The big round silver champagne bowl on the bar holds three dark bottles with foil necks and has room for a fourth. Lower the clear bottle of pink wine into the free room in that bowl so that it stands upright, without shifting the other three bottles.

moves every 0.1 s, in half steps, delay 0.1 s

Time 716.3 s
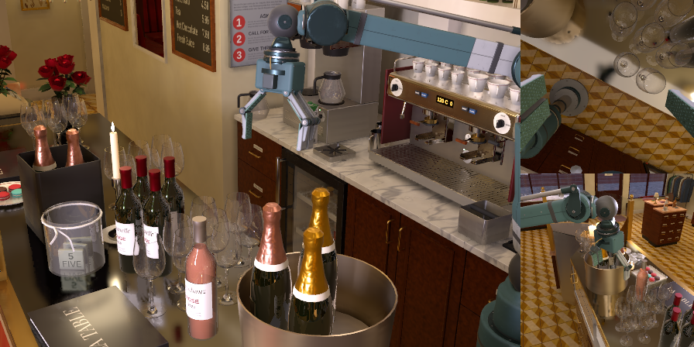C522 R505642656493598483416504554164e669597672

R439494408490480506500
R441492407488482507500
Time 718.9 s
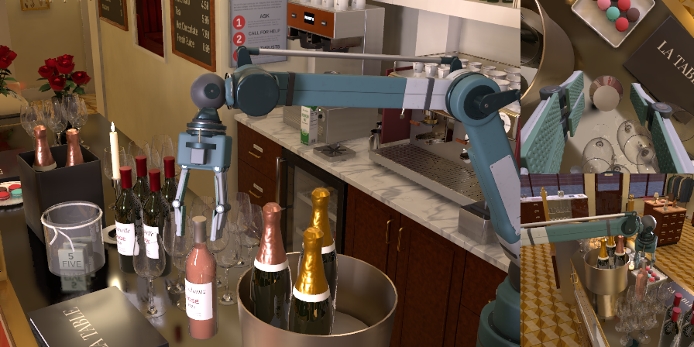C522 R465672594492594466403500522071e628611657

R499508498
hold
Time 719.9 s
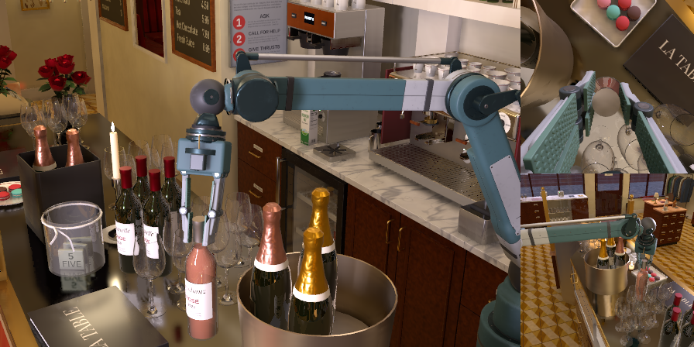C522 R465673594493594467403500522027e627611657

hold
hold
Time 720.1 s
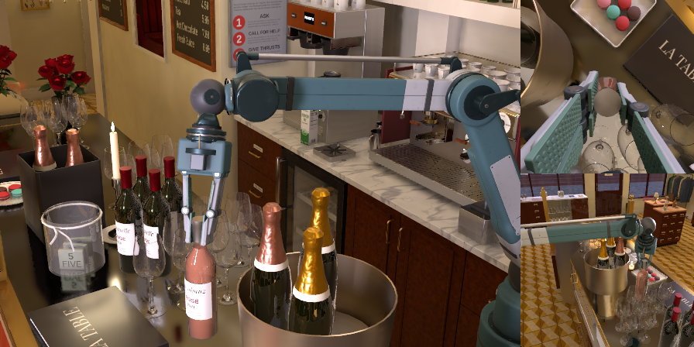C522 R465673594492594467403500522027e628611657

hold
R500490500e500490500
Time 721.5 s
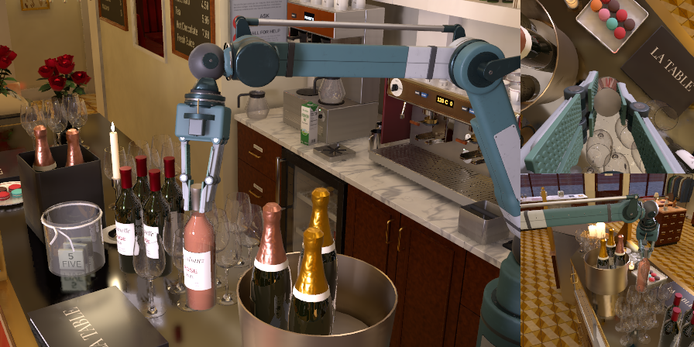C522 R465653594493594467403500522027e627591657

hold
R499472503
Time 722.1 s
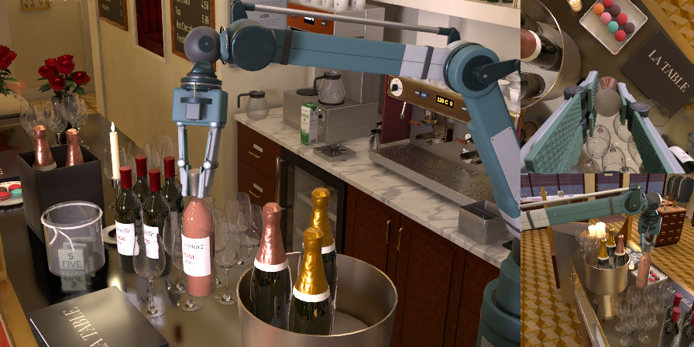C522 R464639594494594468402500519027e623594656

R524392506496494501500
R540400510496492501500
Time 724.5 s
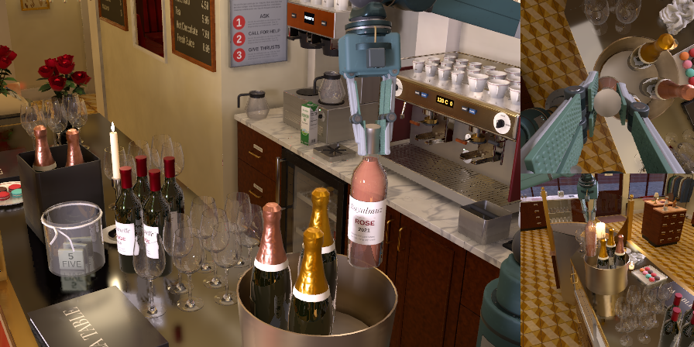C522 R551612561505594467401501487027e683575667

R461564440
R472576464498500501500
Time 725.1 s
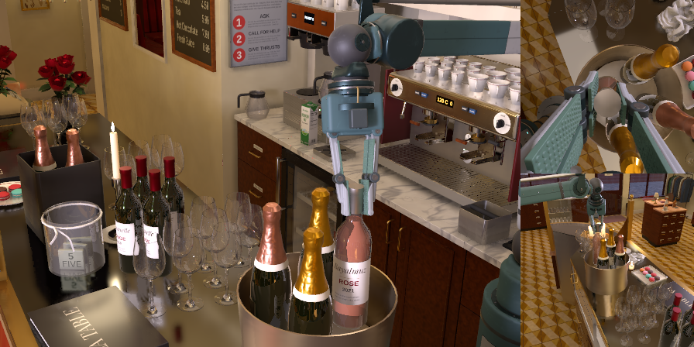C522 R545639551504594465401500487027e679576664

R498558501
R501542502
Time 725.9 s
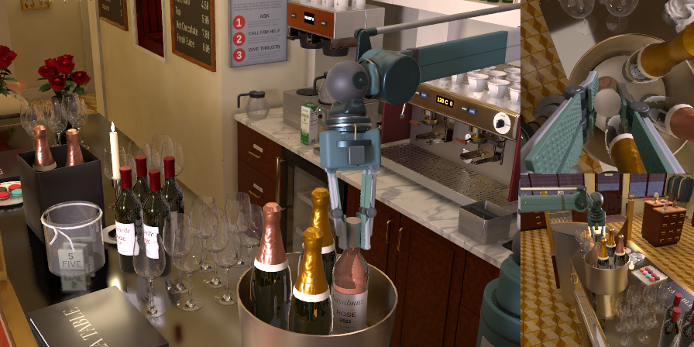C522 R545653551504594466401500487027e679576663

hold
R500504500500500500540
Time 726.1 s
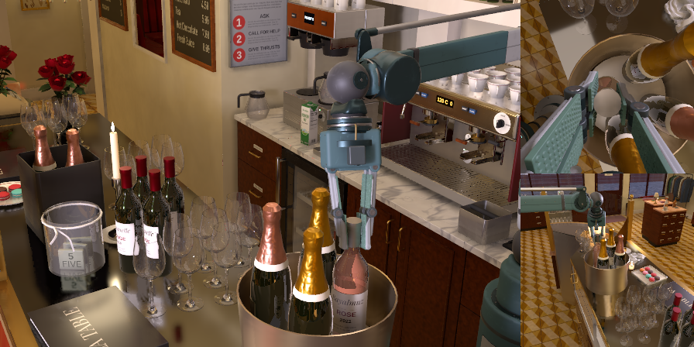C522 R545653551504594466401500487027e679576663

R500504500500500500540
R498504501500500500540
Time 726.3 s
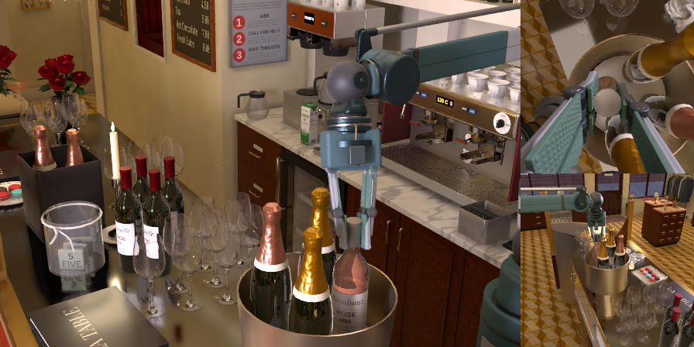C522 R545653551504594466401500487027e679576663

R498504501500500500540
R500504500500500500540
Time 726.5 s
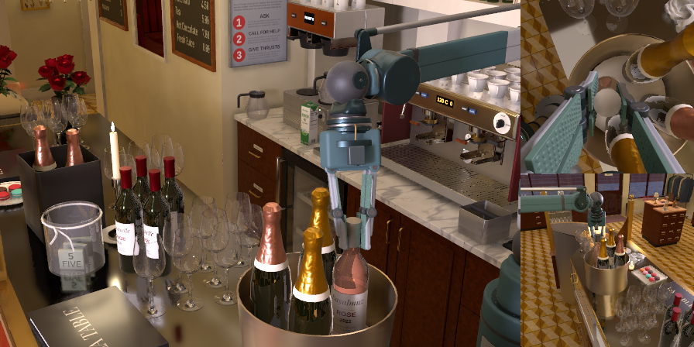C522 R545654551504594466401500487042e678576663

R500500500500500500528
R500500500
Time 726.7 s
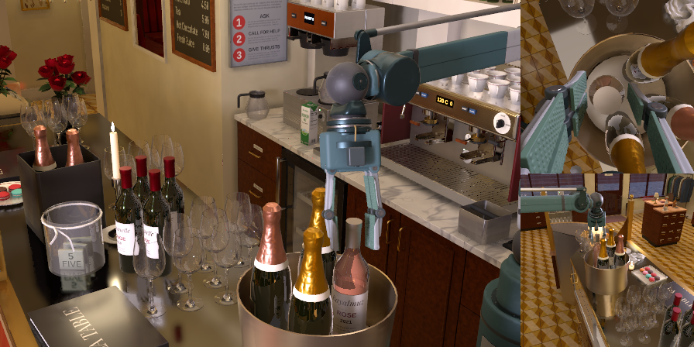C522 R545654551504594466401500487068e678576663

hold
R500496500
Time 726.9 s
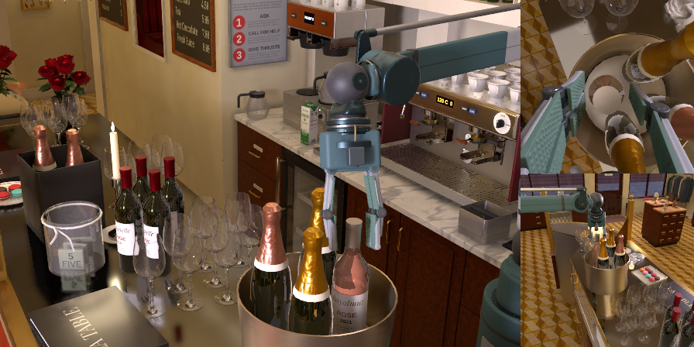C522 R545654551504594466401500487070e678576663

R500478500
R503454501
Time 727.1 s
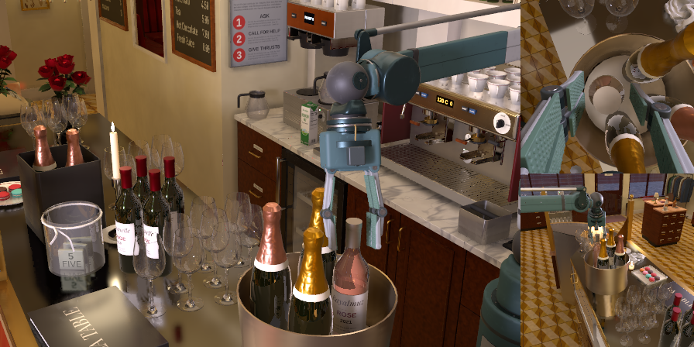C522 R545652551504594466401500487070e679576663

R506430504
R510414509500500500540
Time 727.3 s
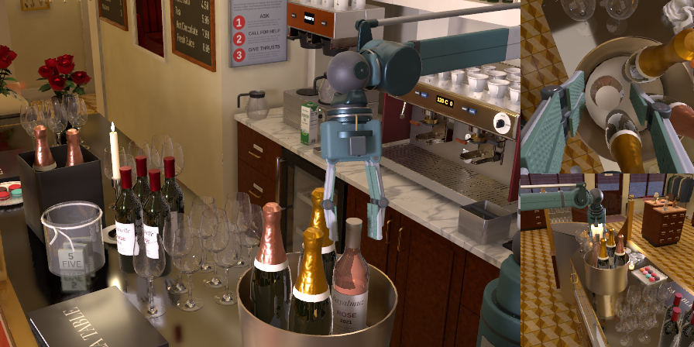C522 R545644552504594466401500487070e679576664

R519406516500500500540
R529408523500500500540
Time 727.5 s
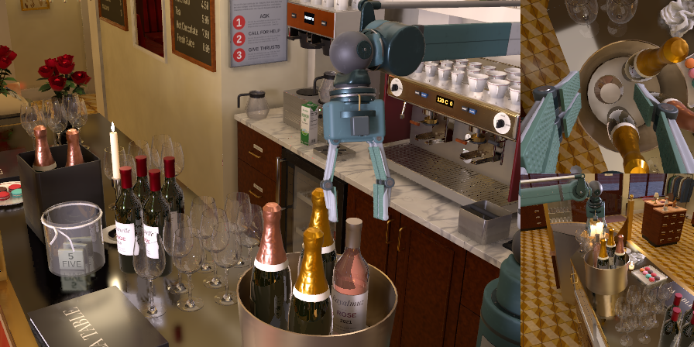C522 R547633553504594467401500487102e680576665

R542416535498500501540
R555428545497500499540
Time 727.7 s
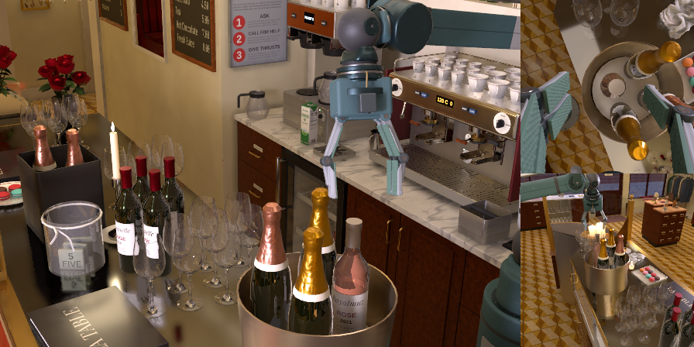C522 R552624557504594467401500487110e684575667

R564442552497500499540
R565460554500500500540
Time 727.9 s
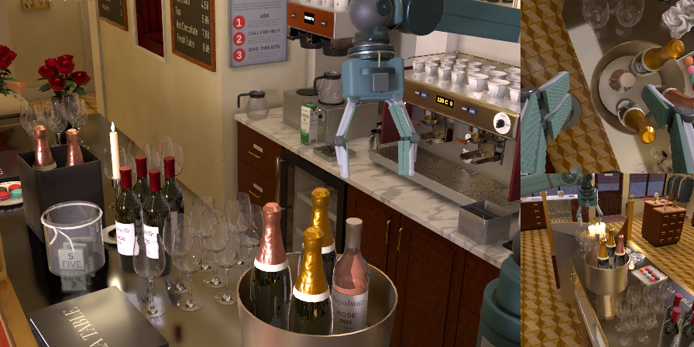C522 R559617562504594466401500487116e691575671

R558476548500500500540
R543488537499500498528
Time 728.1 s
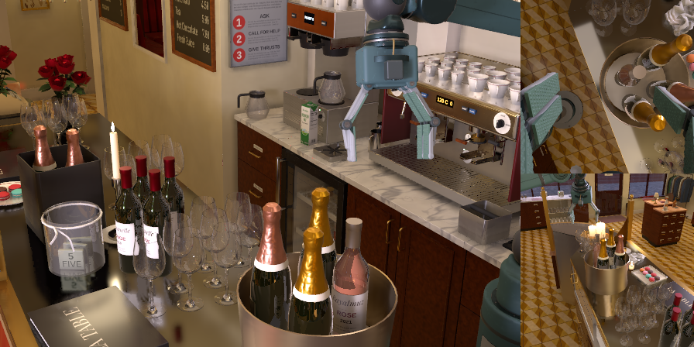C522 R565614568503594466401499488150e698575676

R520496518
R506500504
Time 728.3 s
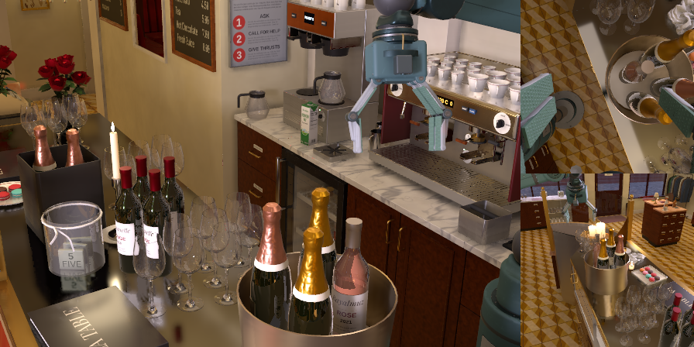C522 R568613570503594465401499488150e701575677

hold
hold
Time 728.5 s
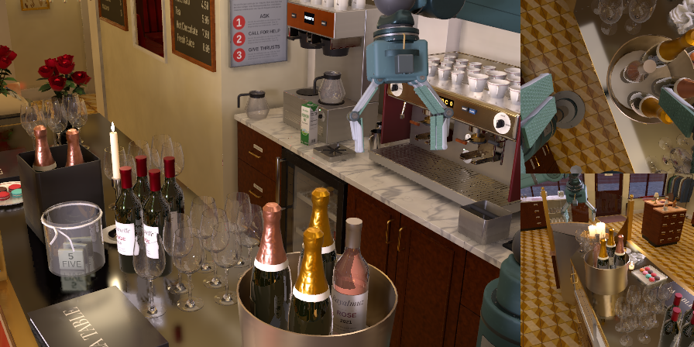C522 R568614570504594465401500488150e701575677

R500500500502500499500
R500500500
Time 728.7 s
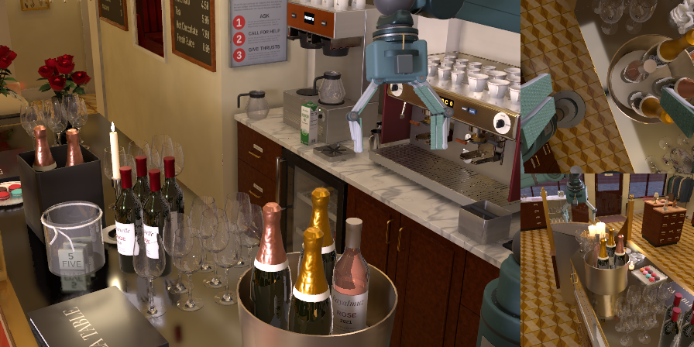C522 R568614570504594466401500488164e701575677

hold
hold
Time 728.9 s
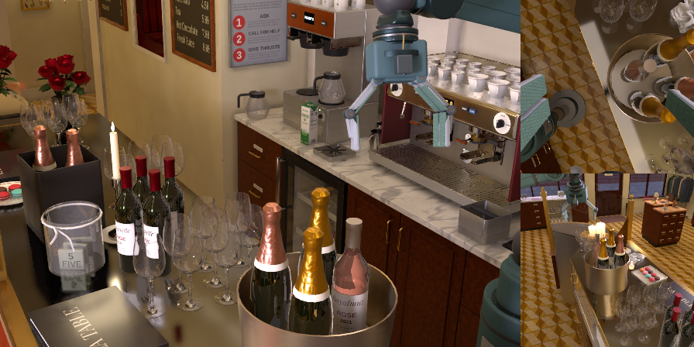C522 R568614570504594466401500488164e700575677

hold
hold
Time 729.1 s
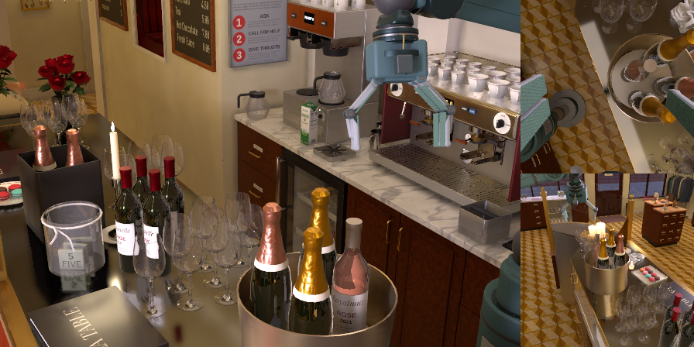C522 R568614570504594466401500488164e700575677

hold
hold
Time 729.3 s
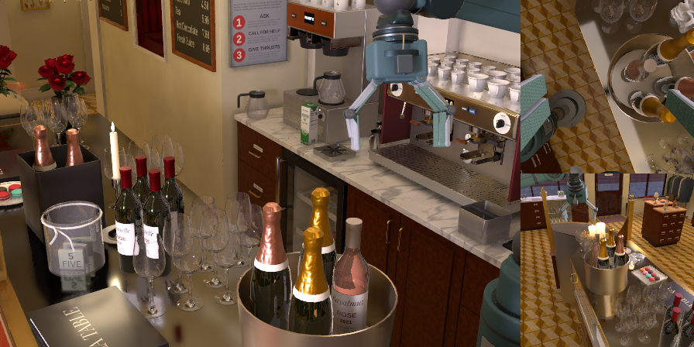C522 R568614570504594466401500488164e700575677

hold
hold
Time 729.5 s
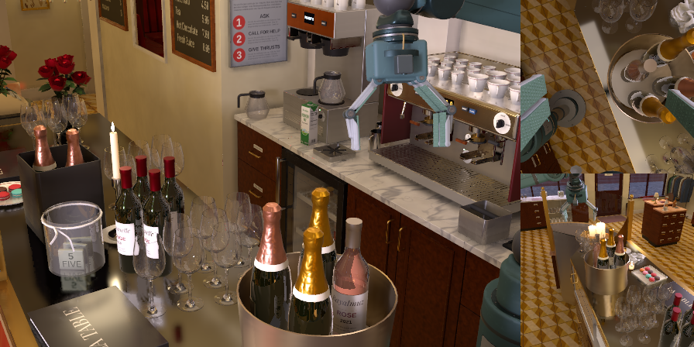C522 R568614570504594466401500488164e700575677

done
